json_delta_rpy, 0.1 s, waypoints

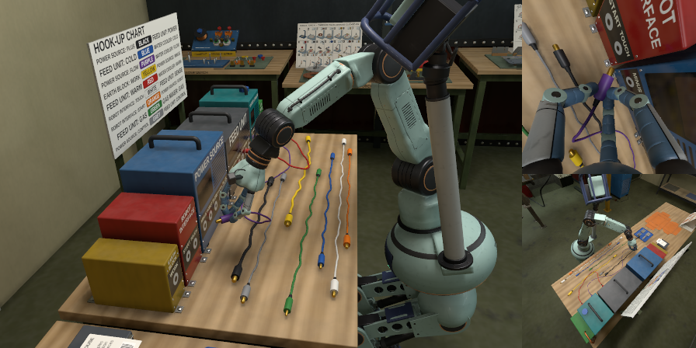R 483 321 131, 47 20 -86, 60 -79 15, 8, tips 0 -26 146, 5 1 147, -5 2 147. Base. Camera 200 1225 719, 19 -87 -46, -98 -18 -5

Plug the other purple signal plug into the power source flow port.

{"arm": {"position": {"x": -0.8, "y": -18.3, "z": -2.3}, "rotation": {"roll": -0.4, "pitch": 0.2, "yaw": -5.1}, "grip": 0.23, "thumb": {"thumb_x": 0.0, "thumb_y": 27.2, "thumb_z": -13.4}, "index": {"index_x": -34.9, "index_y": -18.9, "index_z": -34.0}, "middle": {"middle_x": 35.8, "middle_y": -19.8, "middle_z": -34.9}}, "base": {"forward": 0.0, "left": -0.2, "turn_left": 0.0}}
